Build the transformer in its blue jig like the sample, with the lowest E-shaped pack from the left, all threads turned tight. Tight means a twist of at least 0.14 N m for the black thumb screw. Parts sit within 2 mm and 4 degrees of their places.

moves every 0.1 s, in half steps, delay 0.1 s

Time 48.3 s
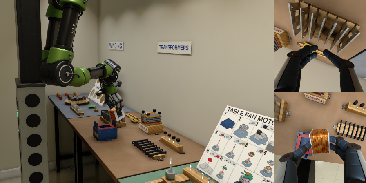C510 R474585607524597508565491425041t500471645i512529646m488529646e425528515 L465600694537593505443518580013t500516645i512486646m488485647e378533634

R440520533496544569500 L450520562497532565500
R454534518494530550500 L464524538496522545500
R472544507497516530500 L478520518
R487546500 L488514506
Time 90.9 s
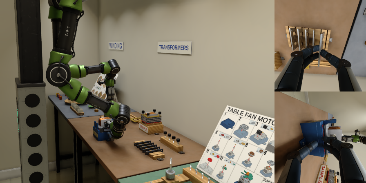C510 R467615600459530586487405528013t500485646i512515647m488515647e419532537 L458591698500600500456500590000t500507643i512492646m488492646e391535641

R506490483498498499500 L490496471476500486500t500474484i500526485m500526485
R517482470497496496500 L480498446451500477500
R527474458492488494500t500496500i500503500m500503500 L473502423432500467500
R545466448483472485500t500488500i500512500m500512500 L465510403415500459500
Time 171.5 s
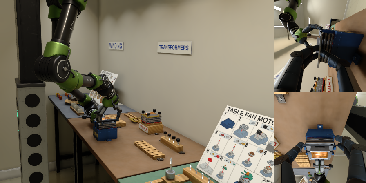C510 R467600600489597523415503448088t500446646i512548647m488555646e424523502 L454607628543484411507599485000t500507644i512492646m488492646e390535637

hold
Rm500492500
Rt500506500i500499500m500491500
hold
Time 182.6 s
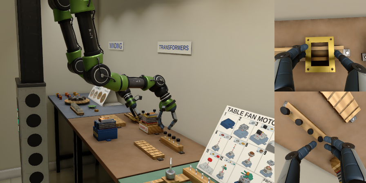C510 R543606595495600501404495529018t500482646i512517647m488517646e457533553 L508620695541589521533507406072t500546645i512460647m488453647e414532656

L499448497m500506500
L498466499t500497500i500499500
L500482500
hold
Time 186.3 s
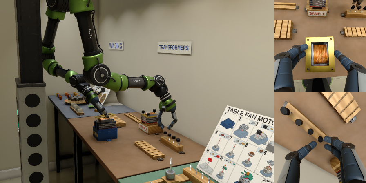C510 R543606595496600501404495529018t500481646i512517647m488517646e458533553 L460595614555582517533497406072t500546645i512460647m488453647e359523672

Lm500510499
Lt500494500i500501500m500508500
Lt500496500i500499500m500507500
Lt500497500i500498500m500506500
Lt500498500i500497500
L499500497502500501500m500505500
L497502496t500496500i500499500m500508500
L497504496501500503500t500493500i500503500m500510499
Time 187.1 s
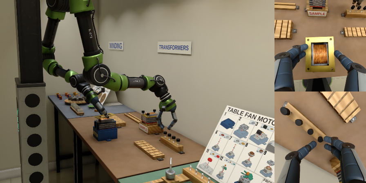C510 R543606595496600501404495529018t500481646i512517647m488517646e458533553 L460595614555582517533497406071t500545646i512459647m488455647e360523672

L497508496t500501500i500497500m500499500
L499508497t500502500m500497500
L499508497t500503500m500496500
hold
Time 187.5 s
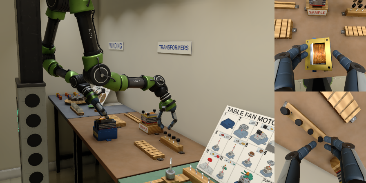C510 R543606595496600501404495529018t500481646i512517647m488517646e458533553 L460597613554582517533498406068t500543646i512458647m488458647e360523672

hold
hold
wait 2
L497500496
L500500496503498499500
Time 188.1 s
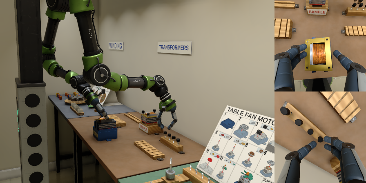C510 R543606595495600501404495529018t500482646i512517647m488517646e458533553 L460597613554582517533498406070t500544646i512457647m488457647e360524671

L500500496504498500500
L500502496507498503500
L500502496511500505500
L500502496513500506500
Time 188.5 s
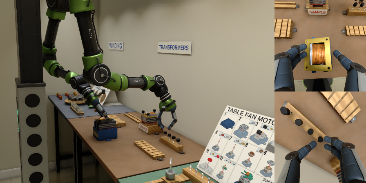C510 R543606595496600501404495529018t500481646i512517647m488517646e458533553 L460598613553582520534501406070t500544646i512457647m488457647e362524672

L502502496513498506500
L503502499510498507500
L503502499505498507500
L503502499501500507500
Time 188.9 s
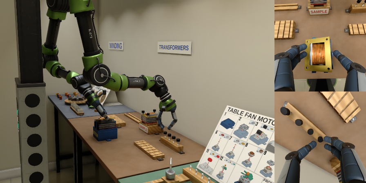C510 R543606595496600501404495529018t500482646i512517647m488517646e458533553 L461598613550583525534508406070t500544646i512457647m488457647e365526671

L502502501497500510500
L501504503495500511500
L501506503495500511500
L499506502495500511500
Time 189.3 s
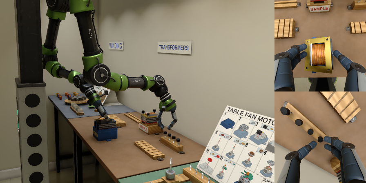C510 R543606595496600501404495529018t500481646i512517647m488517646e458533553 L461599613546586524534509406070t500544646i512457647m488457647e365526668

L498508499496500509500
L498510499497500507500
L498512499
L498512499
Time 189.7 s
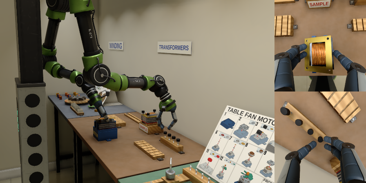C510 R543606595496600501404495529018t500481646i512517647m488517646e458533553 L461600613541588522533508406070t500544646i512457647m488457647e364527665

L498512499
L498512499
L498510499m500502501
hold
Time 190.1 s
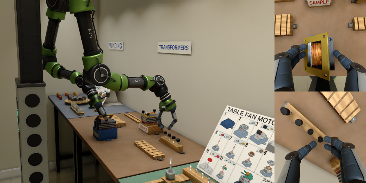C510 R543606595496600501404495529018t500481646i512517647m488517646e458533553 L461602613541589523533509406072t500544646i512457647m488453646e365527665

Lm500505501
Lm500506501
Lm500507501
Lm500508501
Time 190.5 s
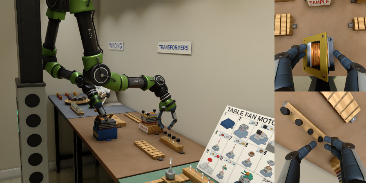C510 R543606595496600501404495529018t500482646i512517647m488517646e458533553 L461602613541589522533509406073t500545646i512457647m488452647e365527665

Lm500509500
Lm500509500
Lm500510500
Lm500510500
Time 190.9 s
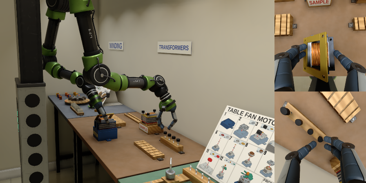C510 R543606595496600501404495529018t500482646i512517647m488517646e458533553 L461602613541589522533509406073t500545646i512457647m488453647e365527665

Lm500511500
Lm500511500
Lm500512500
L499502497t500499500
L500500496m500513499
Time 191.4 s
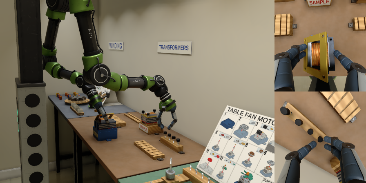C510 R543606595496600501404495529018t500481646i512517647m488517646e458533553 L461602613541589522533509406073t500545646i512457647m488454647e365527665

hold
L501500494t500498500m500513499
Lm500514499
L501498494
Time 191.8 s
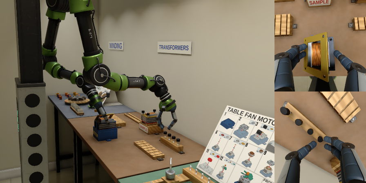C510 R543606595496600501404495529018t500481646i512517647m488517646e458533553 L461602613541589523533509406073t500545646i512457647m488454647e365527665

Lm500515499
L501498494
L501498494m500515499
L501496494m500515499
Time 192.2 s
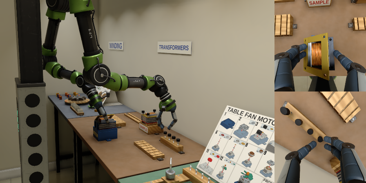C510 R543606595496600501404495529018t500482646i512517647m488517646e458533553 L461601613540589523533509406071t500544646i512457647m488455646e365527665

L500494496t500501500
L498492495m500515499
L497492496m500515499
L496492498495500497500t500508500i500492500m500503501
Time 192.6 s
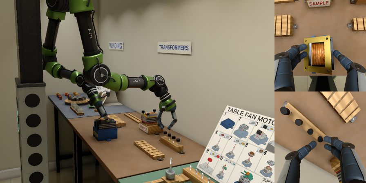C510 R543606595496600501404495529018t500481646i512517647m488517646e458533553 L461600613541589523533509406069t500544646i512457647m488459646e365527665

L496492503491500496500t500509500i500491500m500497501
L494492508484500492500t500507500m500491501
L491492514479500488500m500488501
L488492516476500486500m500489500
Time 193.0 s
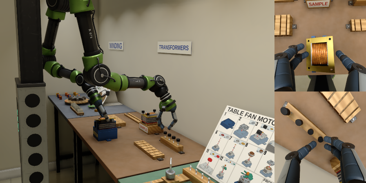C510 R543606594495600501404495529018t500482646i512517647m488517646e458533553 L461599613542589519533504406081t500552646i512449647m488460647e362526665

L490492517474500485500m500492499
L491492514476500486500
L495494511481498489500
L497496505
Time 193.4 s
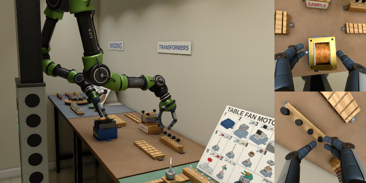C510 R543606595496600501404495529018t500481646i512517647m488517646e458533553 L460598616549587506532488406087t500553646i512448647m488449647e353523663

L499498502495500497500
hold
hold
L498500499
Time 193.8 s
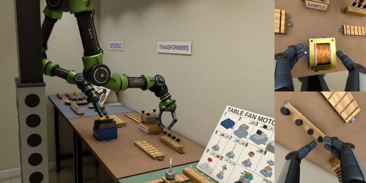C510 R543606595496600501404495529018t500481646i512517647m488517646e458533553 L460598616551586502533482407088t500553646i512448647m488448646e350522661

hold
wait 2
L497500496
L498500495
L502502492502500501500
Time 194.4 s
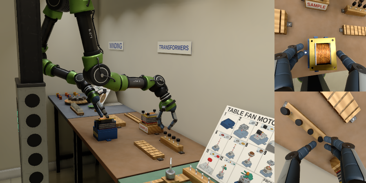C510 R543606595496600501404495529018t500481646i512517647m488517646e458533553 L460598616551586501532482407088t500553646i512448647m488448646e350522661

L503504490504498500500
L503506488
L501508489504500502500
L499508493
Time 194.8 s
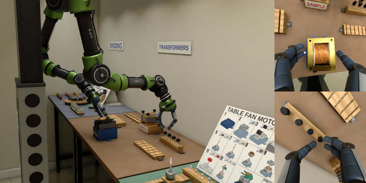C510 R543606595496600501404495529018t500482646i512517647m488517646e458533553 L460599615551586503533484407088t500553646i512448647m488448646e352522663

L500508496502500501500
hold
Lt500496500i500504500m500504500
L499502497i500505500m500505500
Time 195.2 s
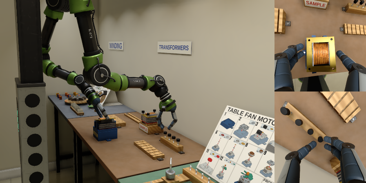C510 R543606595495600501404495529018t500482646i512517647m488517646e458533553 L460600614550586504533485407088t500553646i512448647m488448646e354523663

Lt500495500m500505500
Lt500495500i500505500m500505500
Lt500495500i500504500m500504500
Lt500497500i500502500
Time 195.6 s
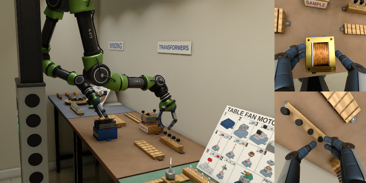C510 R543606595495600501404495529018t500481646i512517647m488517646e458533553 L461600614550586504533485407077t500548646i512454647m488454646e354523663

Lt500493500i500505500m500507500
Lt500488499i500508500m500511500
Lt500488499
L498498499502500501500t500487499i500508499m500515499
L499498497505500503500t500491499i500503499m500513499
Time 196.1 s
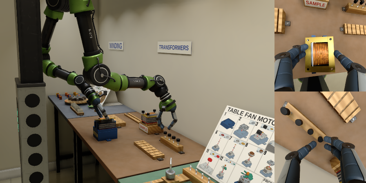C510 R543606595496600501404495529018t500482646i512517647m488517646e458533553 L461600614550586504533485407070t500544645i512461647m488453647e354523663

L499496497507500503500t500494500i500499500m500511500
L500496496511500505500t500496500i500496501m500509500
L500496496511500505500t500498500m500508500
L500496496511500505500i500497500m500506500
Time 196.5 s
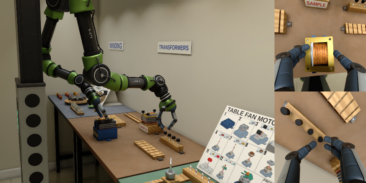C510 R543606595496600501404495529018t500482646i512517647m488517646e458533553 L461600614549587507533489406068t500543645i512463646m488454647e356524664

L499498497509500504500t500497500i500499500m500505500
L501498498507500503500
L501498498507500503500t500498500
L502500496509500504500
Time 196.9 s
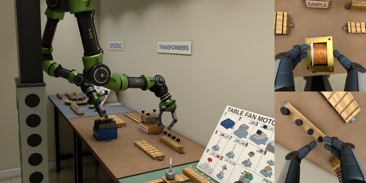C510 R543606595495600501404495529018t500481646i512517647m488517646e458533553 L461599614546588512533496406066t500543645i512461647m488458647e358525665

L500504496509500504500t500499500i500499500m500503500
L497506496511500505500t500499500
L497506496511500505500t500502500i500497500m500498500
L499506497511500505500
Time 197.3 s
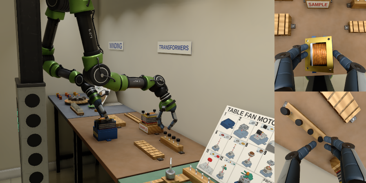C510 R543606595496600501404495529018t500481646i512517647m488517646e458533553 L461600614544588517533501406065t500542645i512460647m488459646e361526665

L499508497509500504500
L498508499507500503500t500502500i500498500m500498500
L498508499
L499506497504500502500
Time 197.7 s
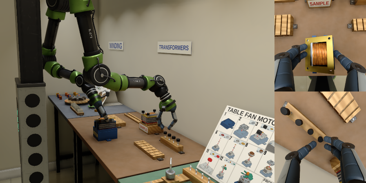C510 R543606595496600501404495529018t500481646i512517647m488517646e458533553 L461601614541588522533508406069t500544645i512458647m488457646e364527665

L499504497
L499506497504500502500
L498506499
hold
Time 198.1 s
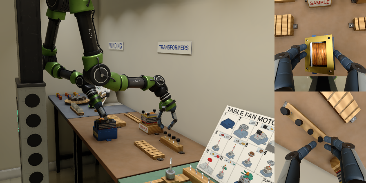C510 R543606595496600501404495529018t500481646i512517647m488517646e458533553 L461602613540588524533510406071t500545645i512457647m488456646e365527665

Lm500501501
hold
Lt500499501m500502501
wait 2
Lm500503500
hold
L497502501
Lm500504500
L497500501t500498500
L497498501
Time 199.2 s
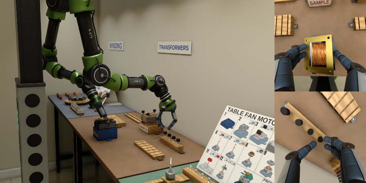C510 R543606595496600501404495529018t500482646i512517647m488517646e458533553 L461602613540588524533511406072t500545646i512457647m488456647e365527665

hold
L497496501
L496494503
L496494503t500503500i500495500m500497501
